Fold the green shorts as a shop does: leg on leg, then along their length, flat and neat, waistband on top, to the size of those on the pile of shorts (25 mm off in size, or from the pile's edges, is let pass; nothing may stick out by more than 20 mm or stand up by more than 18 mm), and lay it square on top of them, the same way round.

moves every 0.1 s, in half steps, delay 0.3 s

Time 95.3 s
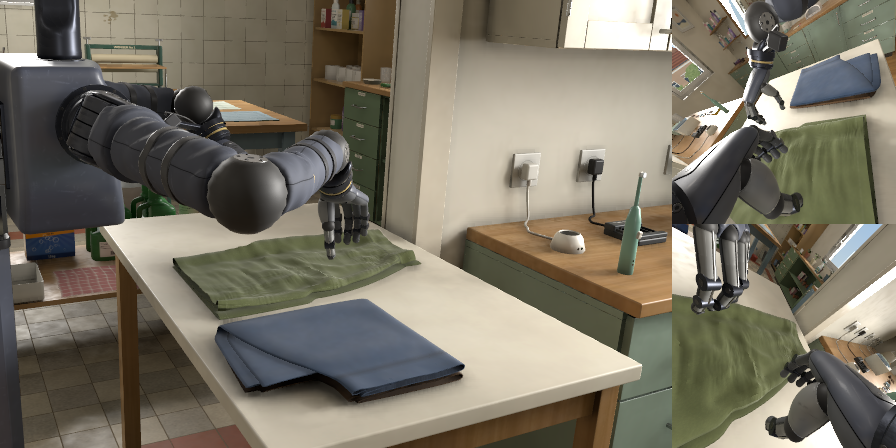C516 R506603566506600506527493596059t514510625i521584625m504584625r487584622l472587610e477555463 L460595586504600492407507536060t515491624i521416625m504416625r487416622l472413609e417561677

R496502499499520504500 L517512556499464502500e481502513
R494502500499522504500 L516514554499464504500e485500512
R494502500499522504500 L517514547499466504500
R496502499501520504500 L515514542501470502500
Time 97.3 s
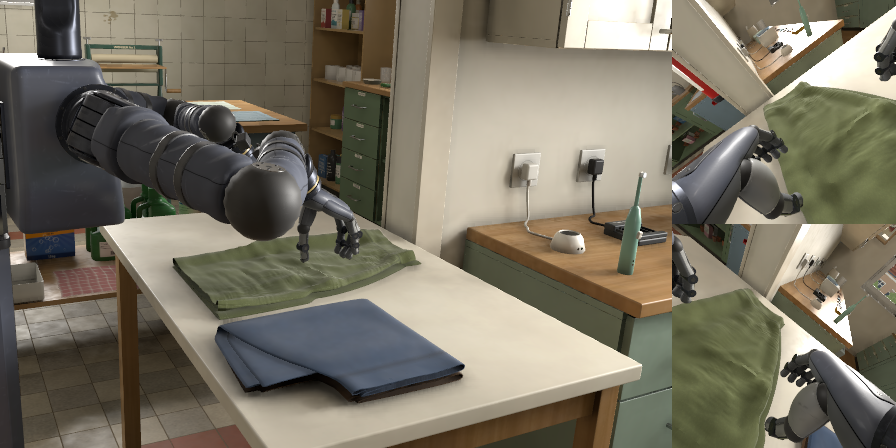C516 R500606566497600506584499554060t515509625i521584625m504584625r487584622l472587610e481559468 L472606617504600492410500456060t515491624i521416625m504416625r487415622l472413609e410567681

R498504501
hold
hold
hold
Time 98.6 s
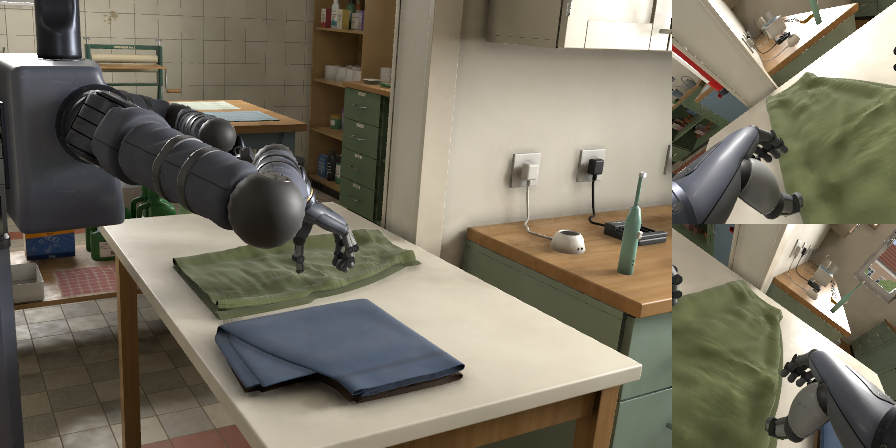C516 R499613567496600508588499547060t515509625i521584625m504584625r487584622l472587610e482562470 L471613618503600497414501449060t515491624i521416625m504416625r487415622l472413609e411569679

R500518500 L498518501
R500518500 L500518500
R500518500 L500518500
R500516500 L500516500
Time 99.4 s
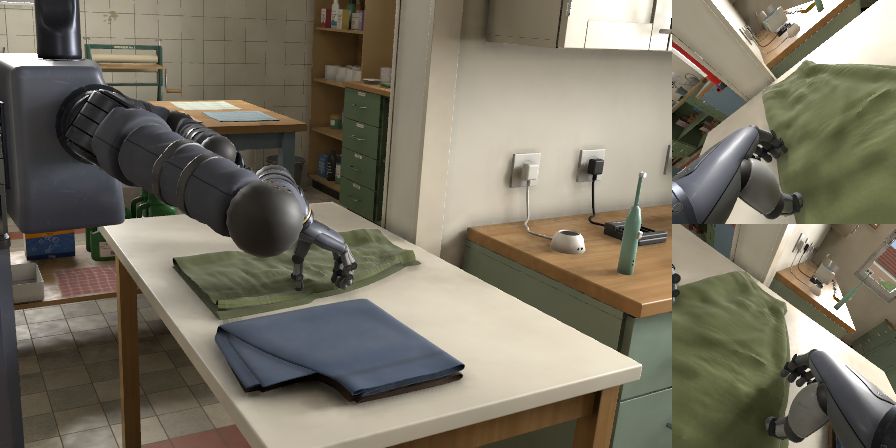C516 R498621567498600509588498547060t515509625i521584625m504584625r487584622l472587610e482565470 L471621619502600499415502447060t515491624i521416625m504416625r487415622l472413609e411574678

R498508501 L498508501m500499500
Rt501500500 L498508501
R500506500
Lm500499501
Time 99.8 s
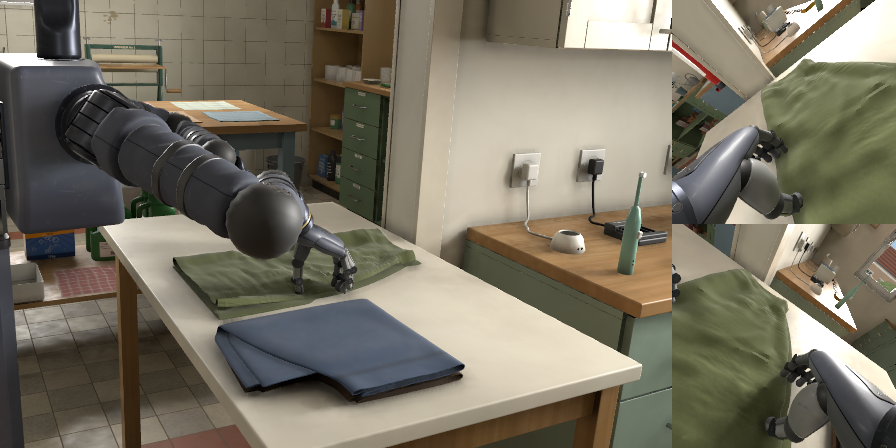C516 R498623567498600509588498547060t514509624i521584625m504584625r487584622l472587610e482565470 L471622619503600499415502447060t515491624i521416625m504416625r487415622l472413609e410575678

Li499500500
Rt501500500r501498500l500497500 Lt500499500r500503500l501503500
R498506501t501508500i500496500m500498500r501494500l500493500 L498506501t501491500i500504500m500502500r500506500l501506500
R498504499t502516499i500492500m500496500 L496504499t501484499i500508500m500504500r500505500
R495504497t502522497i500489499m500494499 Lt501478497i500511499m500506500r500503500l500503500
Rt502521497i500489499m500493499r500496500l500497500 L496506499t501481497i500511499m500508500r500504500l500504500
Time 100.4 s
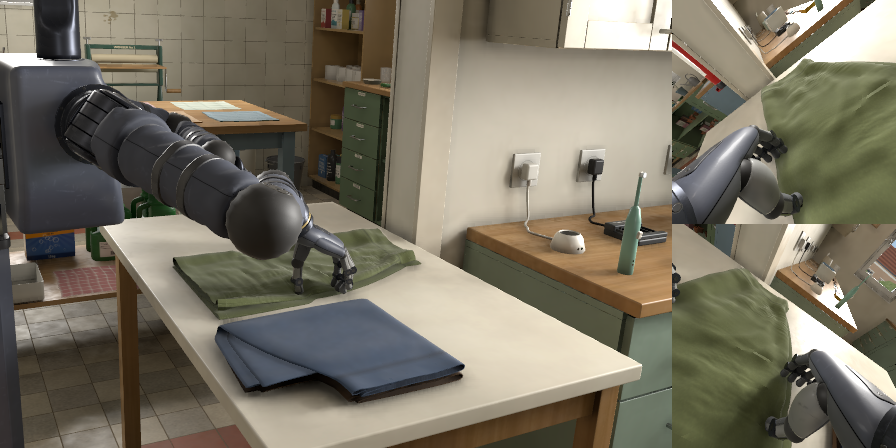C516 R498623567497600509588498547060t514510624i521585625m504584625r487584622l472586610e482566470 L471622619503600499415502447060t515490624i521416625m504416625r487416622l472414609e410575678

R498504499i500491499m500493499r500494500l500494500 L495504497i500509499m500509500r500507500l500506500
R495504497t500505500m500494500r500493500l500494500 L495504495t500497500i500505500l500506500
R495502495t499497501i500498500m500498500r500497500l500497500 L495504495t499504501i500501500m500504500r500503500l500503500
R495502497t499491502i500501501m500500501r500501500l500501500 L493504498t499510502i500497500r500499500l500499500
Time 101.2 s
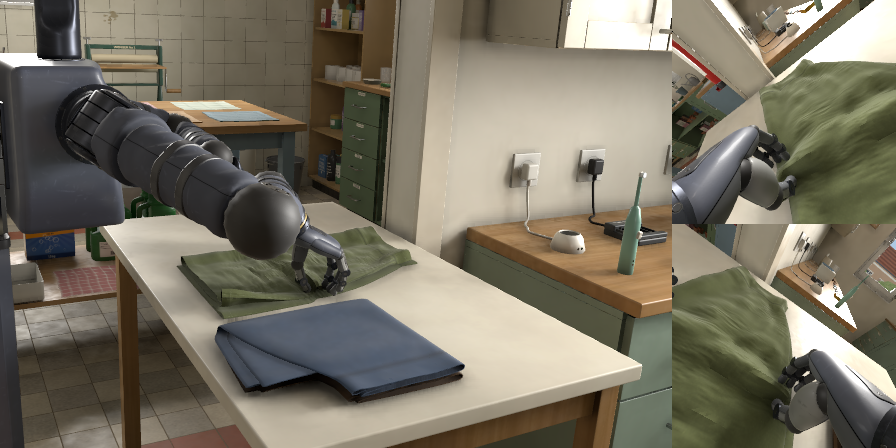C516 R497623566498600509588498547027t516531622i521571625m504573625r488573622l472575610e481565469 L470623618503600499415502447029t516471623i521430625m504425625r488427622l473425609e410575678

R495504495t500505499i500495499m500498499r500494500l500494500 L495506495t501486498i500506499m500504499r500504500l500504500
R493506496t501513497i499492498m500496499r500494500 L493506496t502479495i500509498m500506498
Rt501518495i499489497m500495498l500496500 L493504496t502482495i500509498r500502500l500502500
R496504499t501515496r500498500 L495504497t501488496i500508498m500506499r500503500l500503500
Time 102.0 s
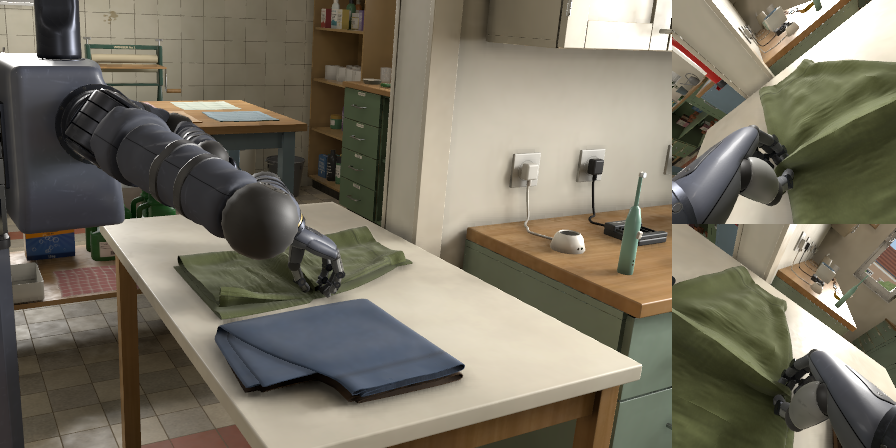C516 R495623565498600509588498547011t517540620i521563623m504567624r487567622l472569610e481565469 L468623617503600500415502447011t517459620i521436624m504430624r488432621l472430609e411575678

Rt499495502 L498504499t499505502i500500501m500501500r500502500l500502500
Rt499494502i500501501 Lt499505502i500499501
Rr500499500 Lr500501500
Rt499495502m500500501l500499500 Lt500503501r500501500l501501500
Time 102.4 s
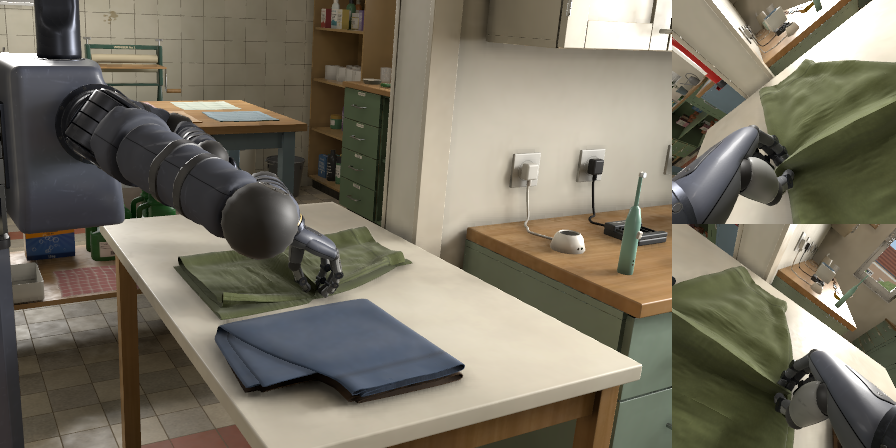C516 R495623565498600509588498547008t516541621i521562624m504566624r487563622l472566610e481565468 L468623617503600499415502447011t516460621i521437624m504431624r488435621l472433609e411575678

Lt500503501i500498501
Rt500496501r500499500 Lt500503501m500501501l500501500
Rm500499500r500498500l500499500 Lt500503501
Lm500502500r500501500l500501500
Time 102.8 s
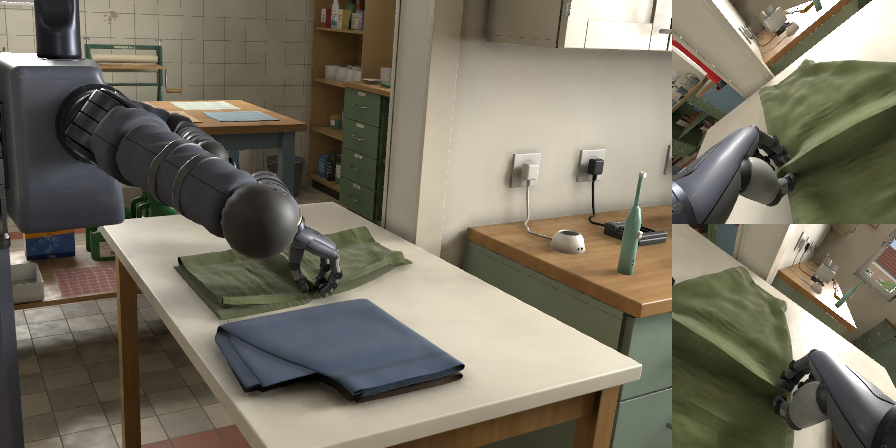C516 R495623565498600509588498547012t516536622i521562625m504565624r487561622l472563610e481565468 L468623617503600499415502447016t515465623i521436625m504431625r488437621l472435609e411575678

Li500499500
Rt499497501 Lm500502500
R500500500t499495501i500503501m500501500r500503500l500503500 L498504499t500502500m500502500r500499500l500499500
R500498500t499492502i500505501m500503500r500508500l500507500 L495504497i500502500m500505500
R500494500t499489501i500508500m500506500r500512500l501509500 L495504495
R502492501t500492501i500506500m500504500r500508500l500508500 L495506495t500498501i500504500m500505500r500504500l500505500
R502492501t500490500i500507500m500505500r500507500l500508500 L493506496i500504500m500505500
R503492503t500495500i500503500m500503500l500505499 L493504496m500505500r500505500l500506500
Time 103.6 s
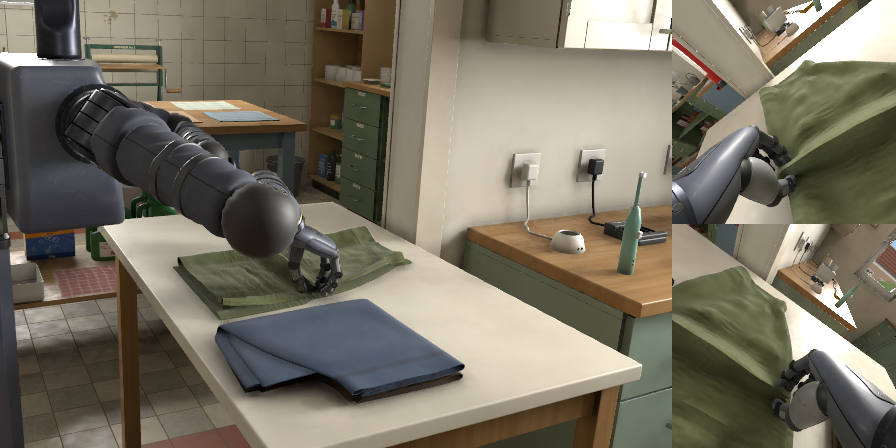C516 R495623565498600509588498547017t515533623i521564625m504565625r487561622l472563610e481565468 L468623617503600500415502447019t515467624i521436625m504431625r488438621l472436609e411575678

R505494503501500502500t500494500i500505500m500505500r500505500l500505499 L493506496t499496500i500504500m500506500r500505500l500506500
R507496502503500503500m500504500r500504500l500504500 Lt499496500i500505500m500506499r500505500l500506500
R507496504503500503500t500495500i500505500m500505500r500505499l500505500 L495506497t500495500i500505500m500501499r500505500l500506500
R508496506503500505500i500504500m500504500l500504500 Lt500494500i500506500r500505500l500506500
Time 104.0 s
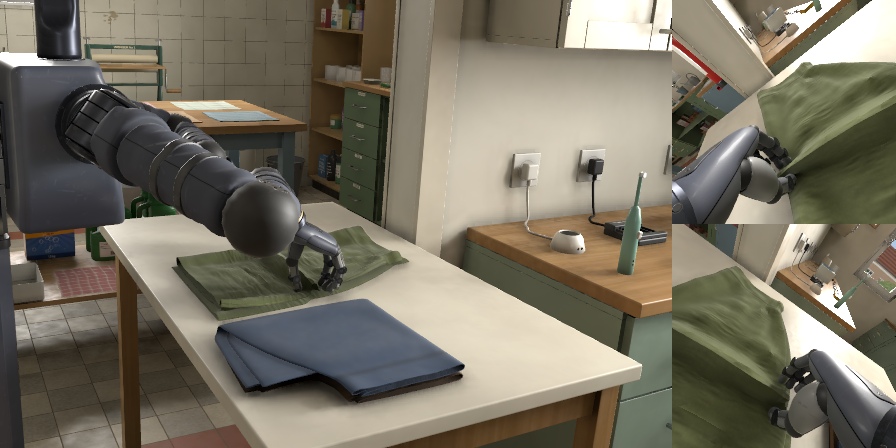C516 R495621565498600509588498547037t515521624i521572625m504572625r487573622l472575609e481564469 L467622616503600500415502447013t516466624i521440625m504436626r488441621l472441610e411575677

R508496508506502507500t500496500i500505500m500504500r500505500l500504500 L496506499t500494500i500507500r500505500
R510498506506502507500t500496500i500504500m500504500l500504500 Lt500492499i500503499r500505500
R510498506506500507500t500496500i500504500m500504500r500504500l500504500 Lt500491499
R510498506506500507500t500496500i500503500m500504500r500504500l500503500 Lt500492497i499509497m500501500r500498500l501496500
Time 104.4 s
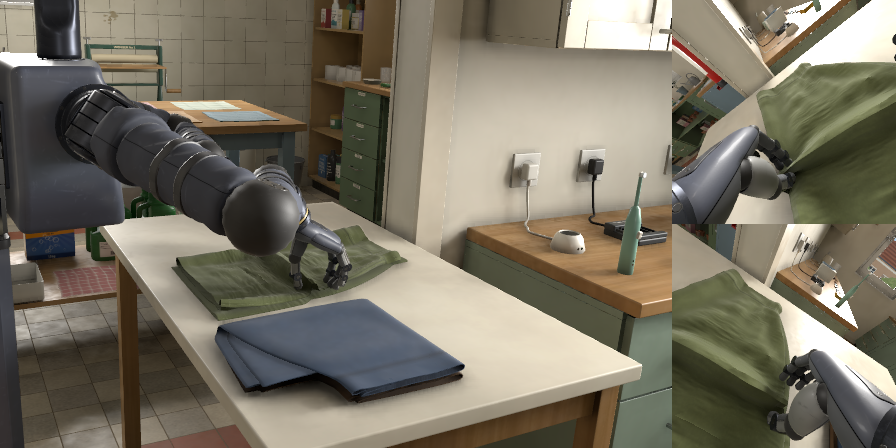C516 R497620566494599511588500547047t515516624i521578625m504578625r487578621l472580609e481564468 L466622616503600499415502447008t515463625i521442627m504437625r488448622l472448610e411575677

R510500506503500505500i500503500l500502500 Lt501487495i499514496m500503499
R508502506503500505500 Lt501482492i499517495m500504499
R505508505 Lt501481492i499517494
R502514501
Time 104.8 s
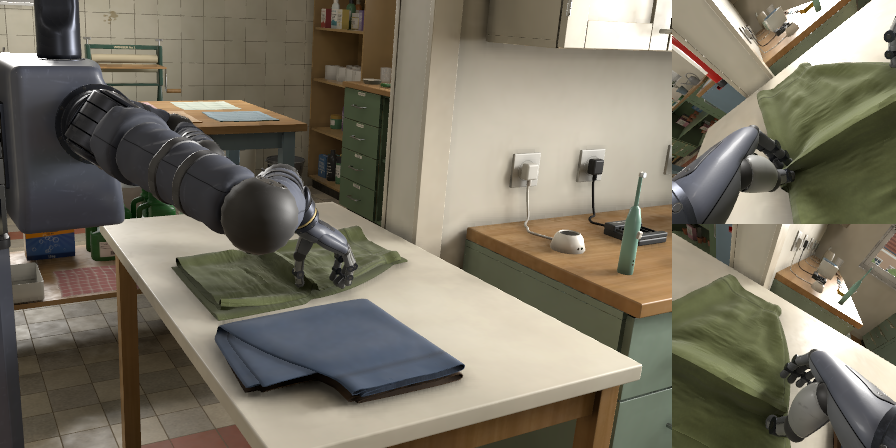C516 R498620568490598515589502546056t515512624i521582625m504582625r487583622l472585609e481563468 L466622616503600499415502447005t515460626i521442627m504437625r487452622l472451610e411575677

R500516500 Lm500503499
R498512499
R497506497
R495504495
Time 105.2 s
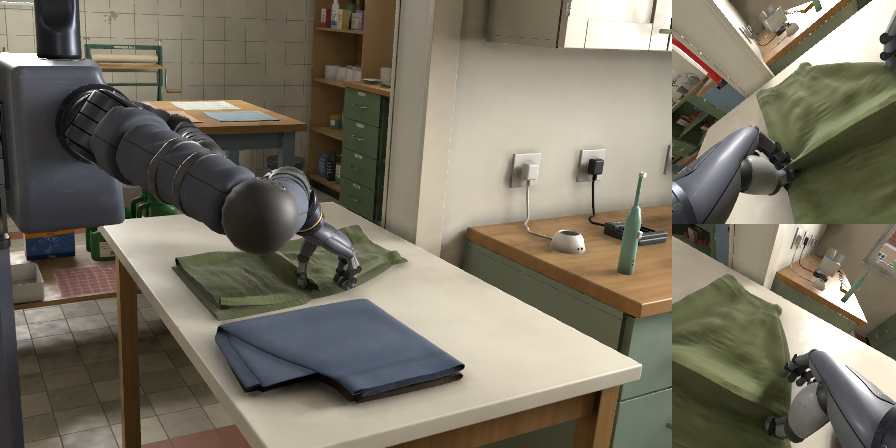C516 R500621569487598517589504546060t515510624i521584625m504584625r487585622l472587609e481564468 L466622616503600499415502447002t516458625i523444627m504439625r487449622l473447610e411575677

R492504494
R490502494
R488502493
R488504493m500498500
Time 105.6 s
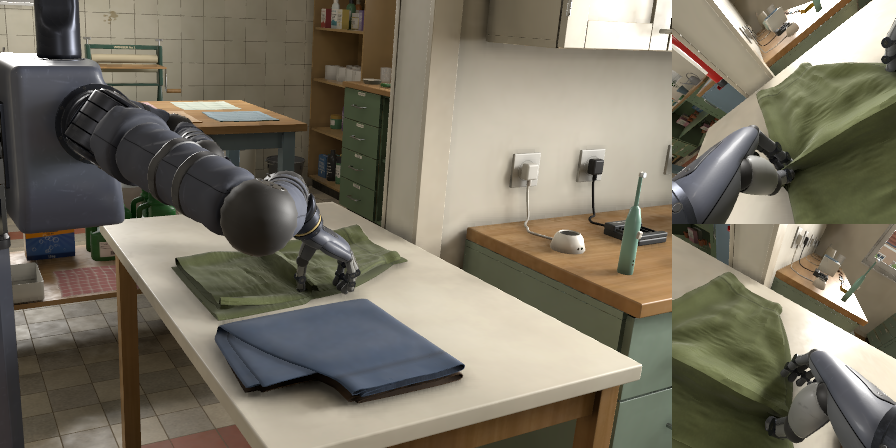C516 R499622568487598517589503546060t515510624i521585625m504585625r487585622l472587609e480564468 L466622616503600499415502447002t516458625i523444627m504439625r487449622l473447610e411575677

R490504492
R490502492
R490502492
R490502492
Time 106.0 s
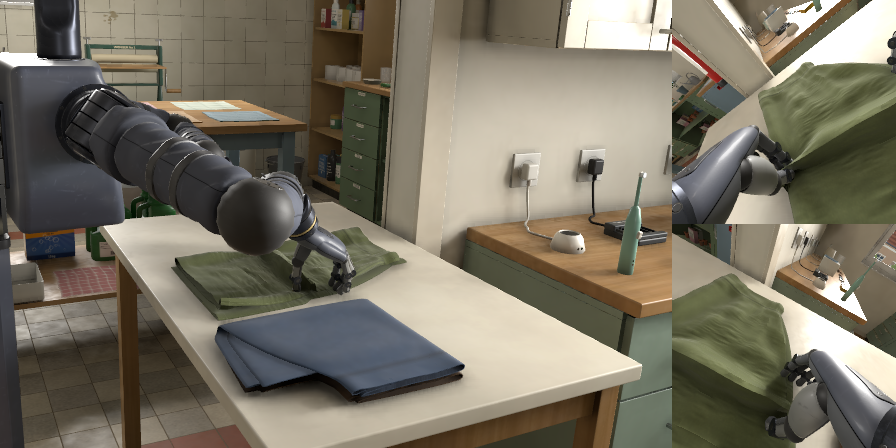C516 R497622567488598517589503546060t515510624i521585625m504586625r487585622l472587609e479563467 L466622616503600499415502447002t516458625i523444627m504439625r487449622l473447610e411576677

R490502492m500497500
R488502493
R490502492
R492502494
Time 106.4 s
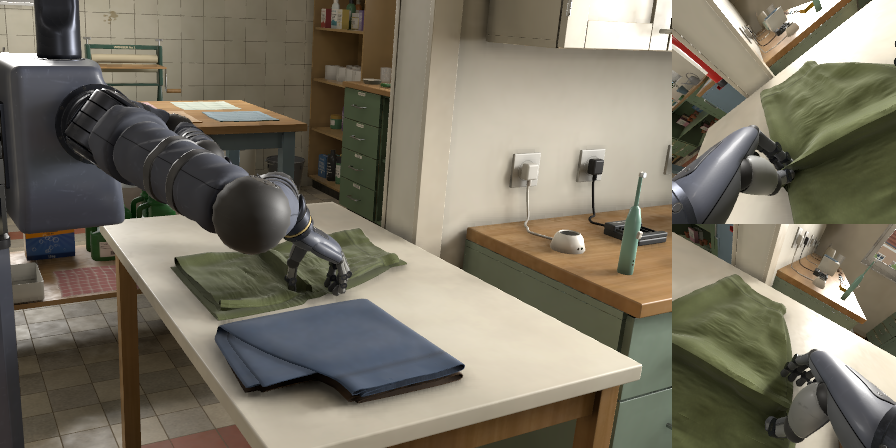C516 R495622565488598517589503546060t515510624i521585625m504585625r487585622l472587609e478562465 L466622616503600499415502447002t516458625i523444627m504439625r487449622l473447610e411576677

R495502497m500497501
hold
hold
Rm499498500
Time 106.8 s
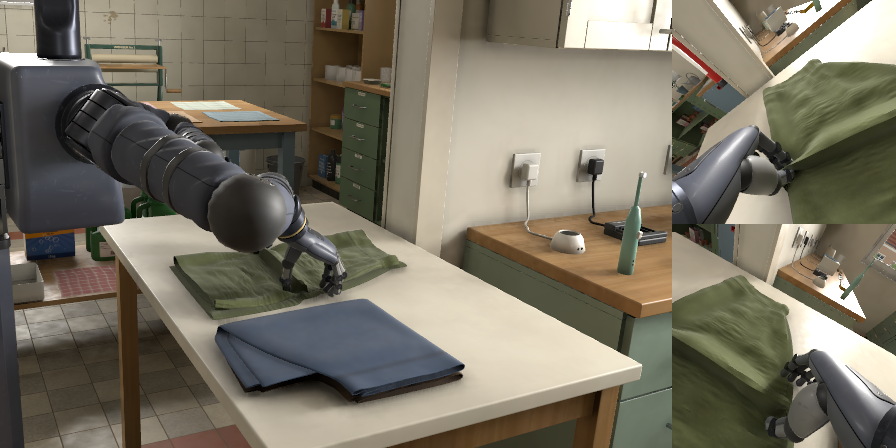C516 R493622564488598517589503546060t515510624i521585625m504585625r487585622l472587609e477561464 L466622616503600499415502447002t516458625i523444627m504439625r487449622l473447610e411576677

R498504499
R498506499499500496500
R498508499500500492500
R498508499502500491500
R498508499504500493500t500501500i500499500r500496500l500497500
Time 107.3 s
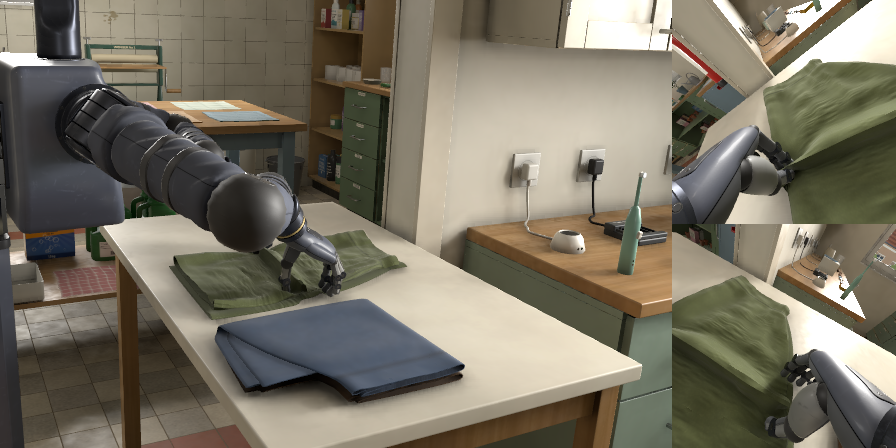C516 R493622564488598517589503546060t515510624i521585625m504584626r487585622l472587609e477561464 L466622616503600499415502447002t516458625i523444627m504439625r487449622l473447610e411576677

R495508497503500495500t500506500i500497500r500494500l500494500
R495508497t500508500i500496500m500498499
R495508497501500498500t500508500i500496500m501497499r500496500l500496500
R495508497t500507500i500496500m501497500r500497500
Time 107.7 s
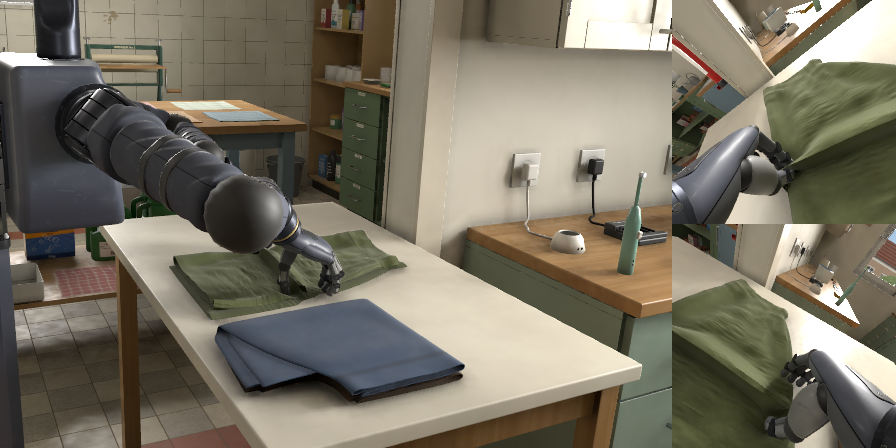C516 R492623564494598519589496546059t515510624i521585625m504583626r487584622l472586609e476562463 L466622616503600499415502447002t516458624i523444627m504439625r487449622l473447610e411575677

R495508497t500506500i500496500m500497500r500497500l500497500
R496508499501500498500t500506500i500496500m500496500r500497500l500497500
R498508499501500496500t500505500i500497500m500496500r500497500l500497500
R497508497t500505500i500497500m500496500r500496500l501497500
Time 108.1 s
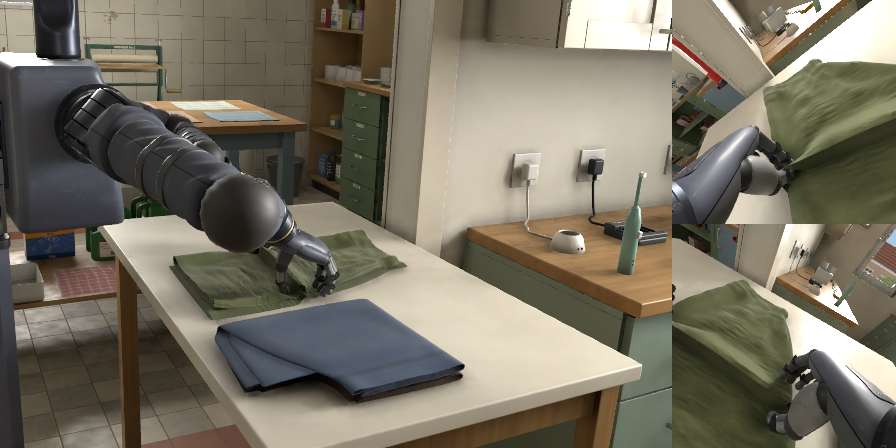C516 R491623563495598519588495547049t515516624i521580625m504581625r487578622l472579609e476561462 L466622616503600499415502447002t516458624i523444627m504439625r487449622l473447610e411576677

R497510497t500505500i500497500m500497500r500496500l501497500
R499510498501500498500t500505500i500497500m500497500r500497500l500497500
Ri500497500m500497500r500497500l500497500
R502510501t499504500i500497500m500497500r500497500l500497500
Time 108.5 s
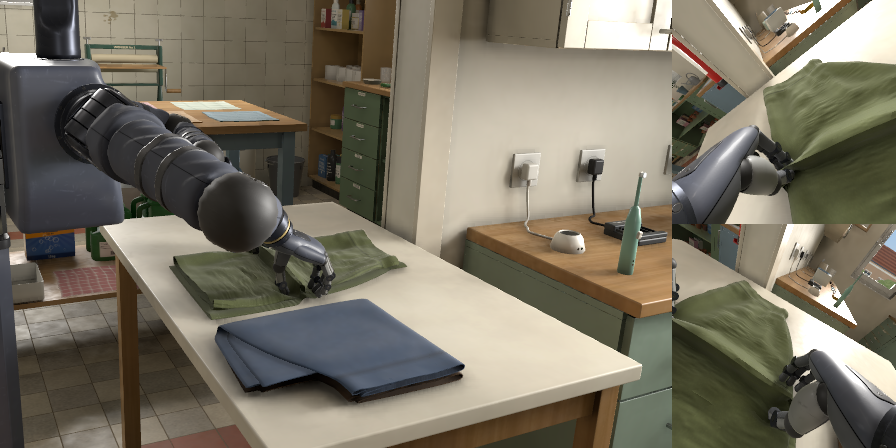C516 R490623562496598520588494547039t516522624i521575625m504576625r487573622l472575609e475561462 L466622616503600499415502447002t516458624i523444627m504439625r487449622l473447610e411576677

Rt499505499i500497499m500497499r500497500l500497500
Rl500497500
Rt499502500i500499500m500498500r500498500
Rt499499501
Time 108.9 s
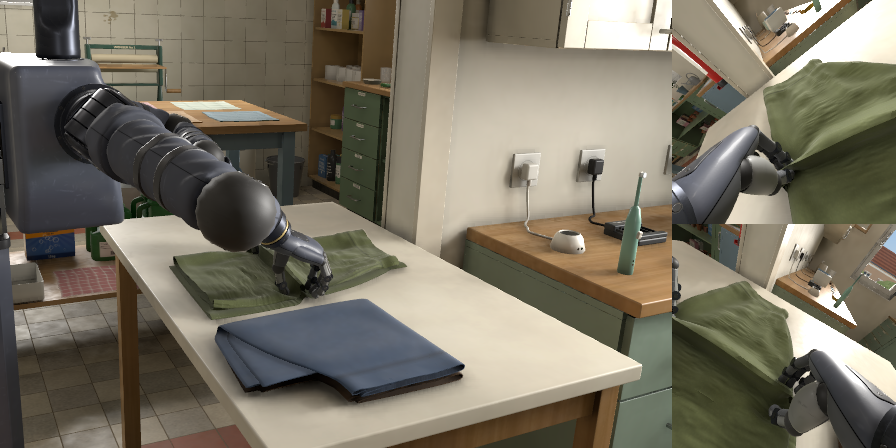C516 R489623562497598520588493547032t516524624i521571625m504573625r487569622l472571609e475560461 L466622616503600499415502447002t516458624i523444627m504439625r487449622l473447610e411576677

Rt499498501i500501501
Rr500499500l500499500
Ri500499500l500498500
Ri500499500r500499500
hold
Rm500499500
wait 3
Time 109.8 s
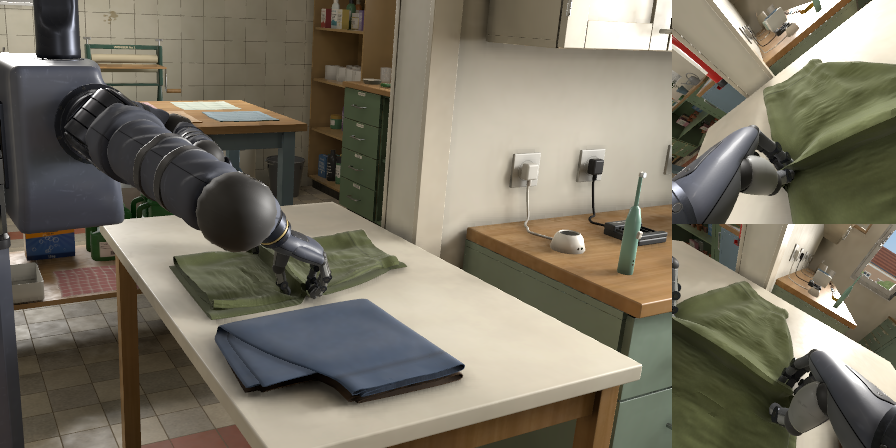C516 R489623562497598520588493547029t516526624i521570625m504571625r487566622l472567609e475561461 L466622616503600499415502447002t516458624i523444627m504439625r487449622l473447610e411576677

Rr500499500
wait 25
R502508501496502501500
R503508503491502504500
R503508503489500505500
R502506501489500505500
R500506500r500502500l500501500
R498506499r500503500l500503500
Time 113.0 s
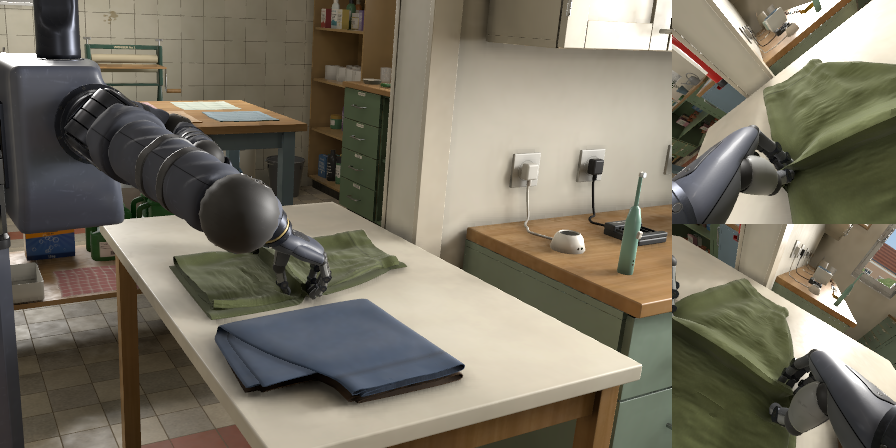C516 R489623562495598517589496546029t516526624i521570625m504570625r487565622l472567609e476562463 L466622616503600499415502447002t516458624i523444627m504439625r487449622l473447610e411576677

R495506497t499504499i500497499m500499500r500499500l500499500
R495506497t500509498i500494499m500498500r500498500
R495506497t500512497i500492498m500497499
R497506497
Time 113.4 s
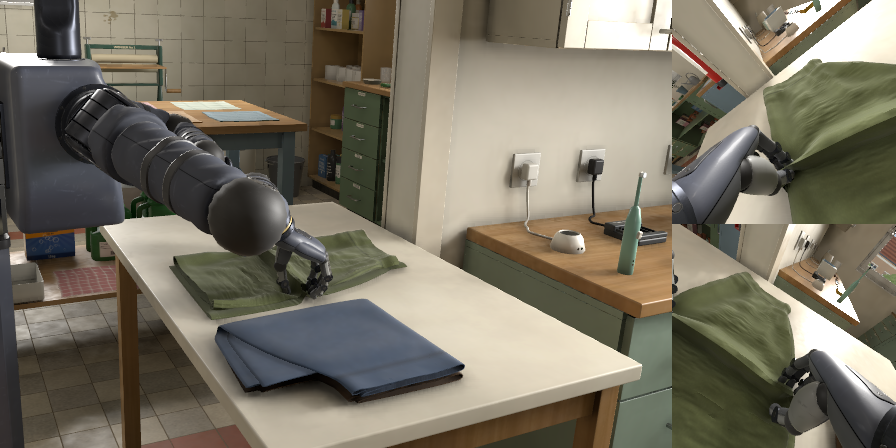C516 R489623562493599513589500546029t516526624i521570625m504570625r487566622l472568609e477563464 L466622616503600499415502447002t516458624i523444627m504439625r487449622l473447610e411576677

R497506497t500507499i500494499m500497500r500499500l500499500
hold
Ri500494499m500497500r500498500l500498500
Rt500505499i499493499m500497500r500498500l500498500
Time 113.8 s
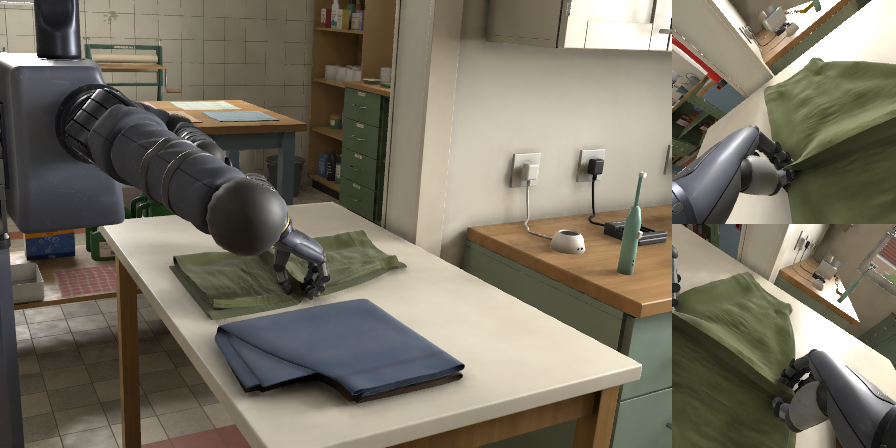C516 R488623562494599513589500546016t516535622i521566624m504568624r487564622l472567609e477563464 L466622616503600499415502447002t516458624i523444627m504439625r487449622l473447610e411576677

Rm500496500r500498500l500498500
Rt500506498i500493498r500498500l500498500
Ri500492498r500498500
R499508498t500507498m500497499l500498500
hold
Rt501508497i500492498m500497499r500499500
Rt501507498i500493499m500497500
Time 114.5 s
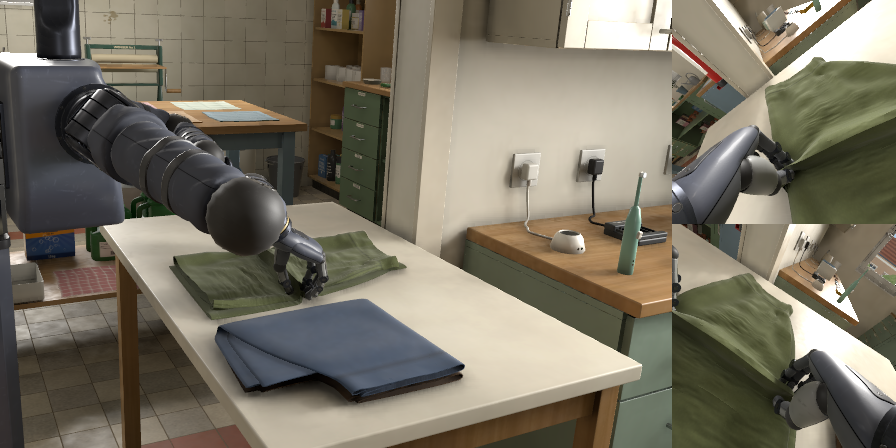C516 R488623562494599513589500546013t516537622i521564625m504564625r487561622l472563609e477562464 L466622616503600499415502447002t516458624i523444627m504439625r487449622l473447610e411576677

Rr500499500l501499500
Rt500506498i499493498r500499500
R498506499t501507498i499492498m500497500r500498500l500498500
hold
Rt501508497m500497499
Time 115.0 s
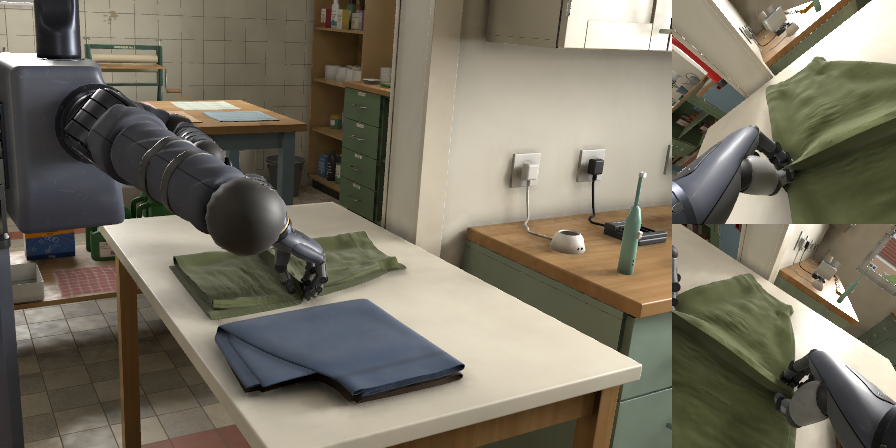C516 R488623562494599513589500546005t516541621i521561625m504561624r487559622l473561609e477562464 L466622616503600499415502447002t516458624i523444627m504439625r487449622l473447610e411576677

Rt501509497i500492498m500496499r500498500l500499500
hold
R499506498i500491497l500499500
R502504499l500499500 L500502500
R504500501r500499500 L500500500
R507496502 L502496499
R507492504m500497499 L502490499
R510486506t501510497 L502486501
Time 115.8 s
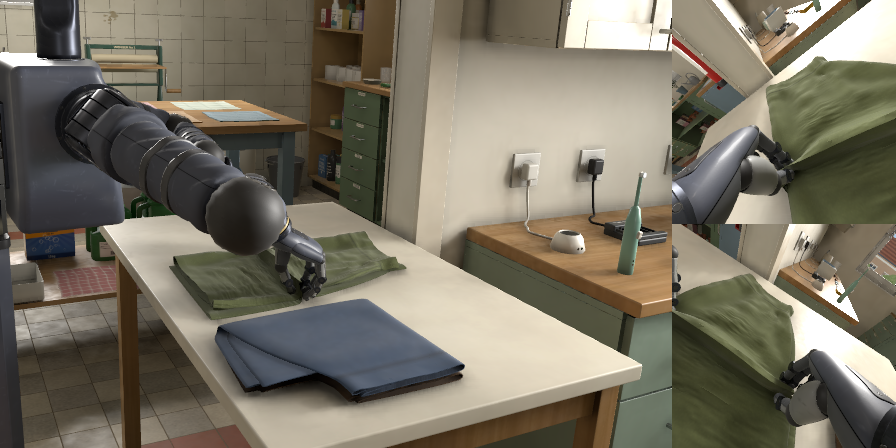C516 R488623562494599513589500546004t516541622i522560625m504560625r487556622l472558609e477562464 L466622616503600499415502447002t516458624i523444627m504439625r487449622l473447610e411575677

R512484505 L503484503
R512482505m500497499r500499500l500499500 L505482503
R512482507t501511496i499491498m500496499e507490504 L505480503l500501500
R512480507 L505480503
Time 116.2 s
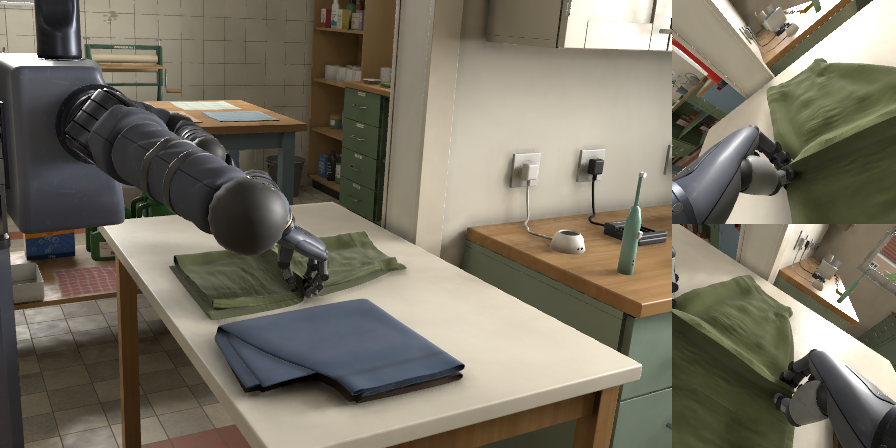C516 R489622562493599512589501546004t516541622i522560625m504559625r487556622l472558609e477562464 L466621616502600499415502447001t515458624i523444627m504440625r487449622l473447610e411575677

R512478507i499490497r500499500l501499500 L505480505
R512478507t501512496m500496499r500498500l501498500 L505478505
R512476505 L507476504
R512476505m500496498l500499500 L507478504e505480503
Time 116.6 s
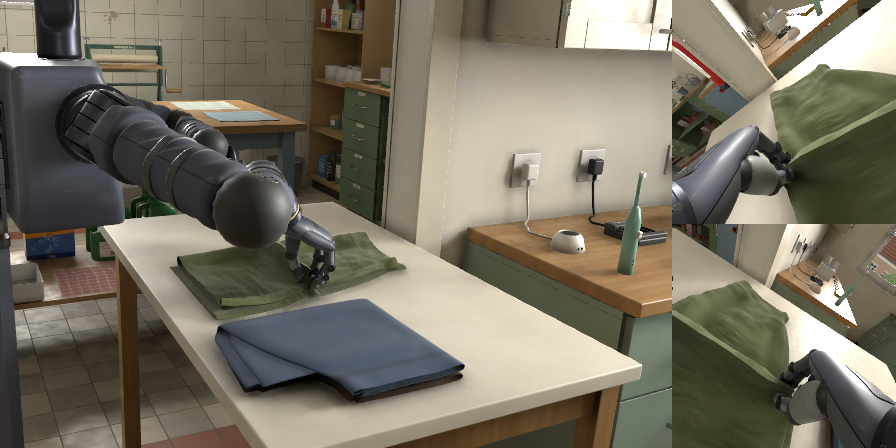C516 R492617564493599512589500546003t516541623i521559626m504559625r487555622l472557609e479561465 L467616616502600499415502447000t515458624i523444627m504440624r487449622l473447610e412573678

R512478505t501513495i499489497m500495498l500499500 L507478504
R512478505 L507478504
R510480506r500499500 L507480504
R509482504t501514495l500499500 L507482502
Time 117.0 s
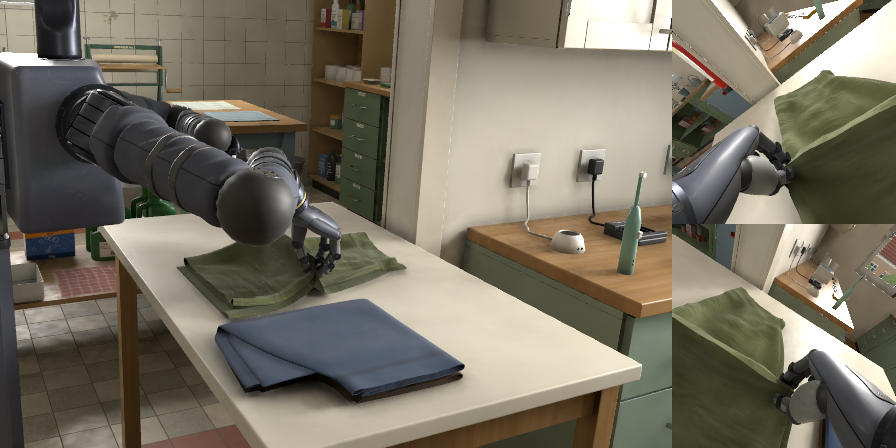C516 R495612565493599512589500546003t516541623i521559625m504558625r487553622l473555609e480560466 L469612617502600499415502447000t515458624i523444627m504440624r487449622l473448610e412569678

R507484504m501495498 L505484503
R505490503i500489496
Rr500499500 L501498502
hold
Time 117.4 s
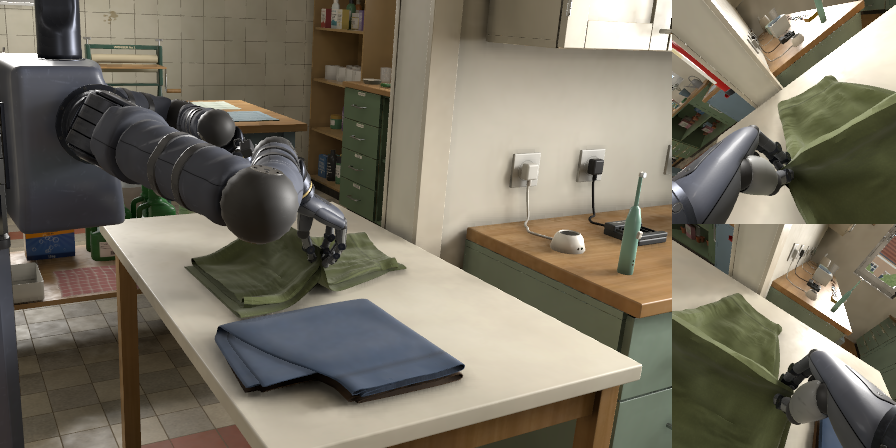C516 R497608566493599512589500546003t516540623i521558626m504558625r487553622l473554609e481559467 L470608618502600499415502447000t515458624i523444627m504440624r487449622l473448610e413567678

hold
hold
R502490499 L502490501
R505482503 L505482503
R507476504 L505476505
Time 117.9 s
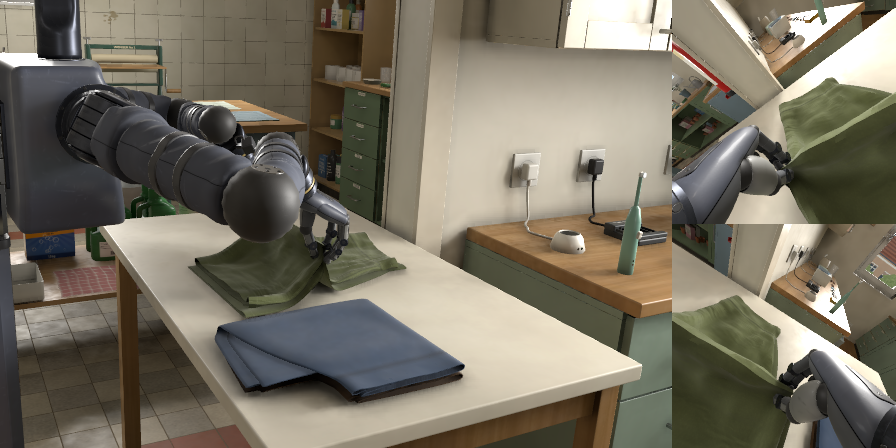C516 R498607566493599512589500546003t516540624i522558626m504558625r487551622l473554609e481559467 L471606618502600499415502447000t515458624i523444627m504440624r487449622l473448610e413566678

R507474504 L505474505
R507472504 L507472504
R507470504 L507470504
R509468504 L507468504
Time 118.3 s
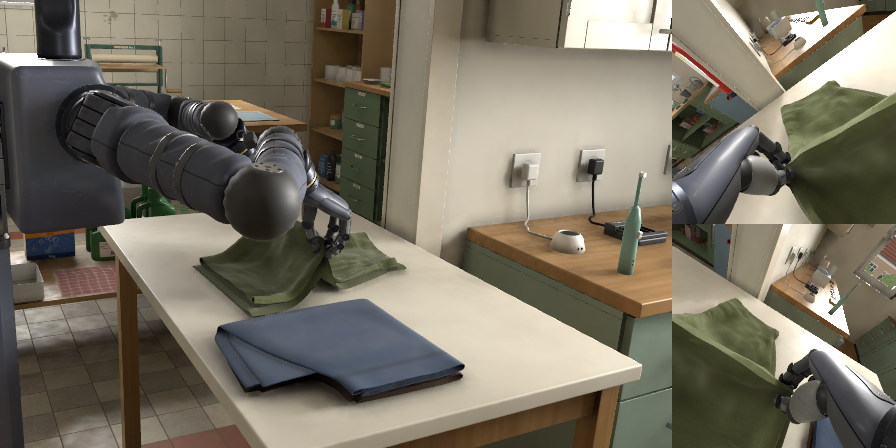C516 R499604567493599512589500546003t516540624i522558626m504558625r487551622l473554609e481559468 L472604619502600499415502447000t515458624i523444627m504440624r487449622l473448610e414565678

R510466506 L510466506
R510464506 L510464506
R510462506 L510462506e504470501
R510462506 L510460506e503454503
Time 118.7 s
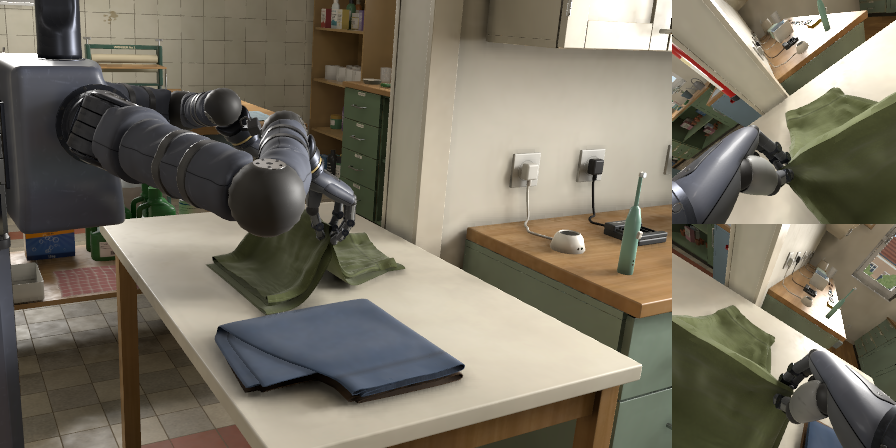C516 R500598568493599512589500546003t516540624i522558626m504558625r487551622l473554609e483558469 L473597620502600499415502447000t515457624i523444627m504440624r487449622l473448610e414562678

R510460506e509488512 L510458506e502450506
R512458505 L510458506e501458502
R512458505 L510458508
R510458506 L510458508
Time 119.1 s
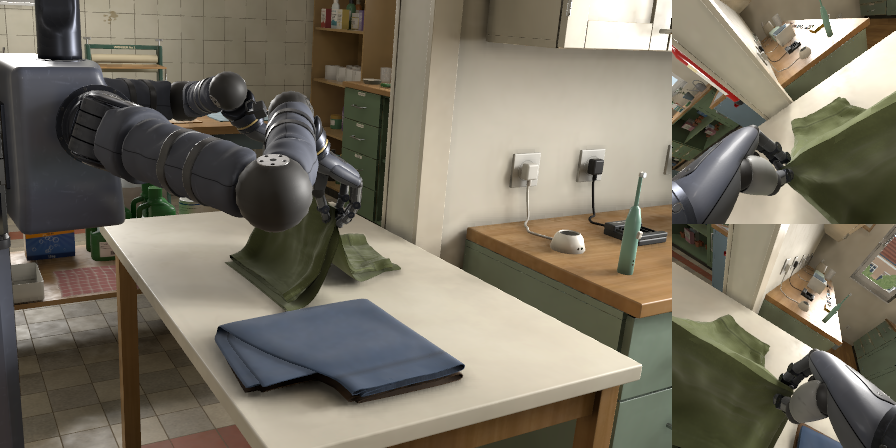C516 R503589569493599512589500546003t516540624i522558626m504558625r487551622l473554609e485557471 L476589621502600499415502447000t515457624i523444627m504440624r487449622l473448610e415555679

R510456508 L512458507
R512456505 L512458505e499462498
R512456505 L510456506e492446502
R512456505 L510454506e495452497
